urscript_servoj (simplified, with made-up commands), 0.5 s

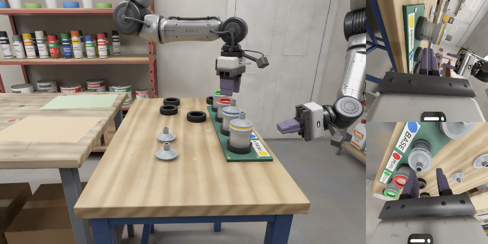R joints -5 29 -67 119 6 -90 17, 136 -86 1021, 0 0 -100, 80 -60 0, 40. L joints -2 22 -47 66 122 -52 -40, 237 54 932, 0 -97 -25, 0 -25 97, 0. Torso joints 708. Base. Camera 870 -251 1210, -93 2 -37, 2 100 0
right: servoj([-0.0952, 0.5044, -1.1634, 2.0733, 0.1038, -1.5714, 0.2905])
right: rq_move(146)
left: servoj([-0.0334, 0.3824, -0.8160, 1.1478, 2.1251, -0.9100, -0.7001])
left: rq_move(255)
set_torso([0.708])
set_base([0.000, 0.000, 0.0000])

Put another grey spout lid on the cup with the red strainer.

right: servoj([-0.0265, 0.7139, -1.0512, 2.0181, 0.3102, -1.3685, 0.1844])
left: servoj([-0.0247, 0.3888, -0.8362, 1.1465, 2.1462, -0.9006, -0.7080])
left: rq_move(254)
set_base([0.000, 0.000, 0.0001])
